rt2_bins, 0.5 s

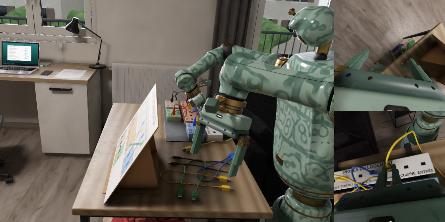R 362 -345 85, -64 2 -77, 1 100 1, 14. L 503 344 237, 20 15 -97, 57 -82 -1, 110. Base. Camera 662 932 582, -7 -93 -36, -100 5 6

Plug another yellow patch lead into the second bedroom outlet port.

0 128 126 118 125 131 126 255 128 128 128 128 128 128 0 128 128 128
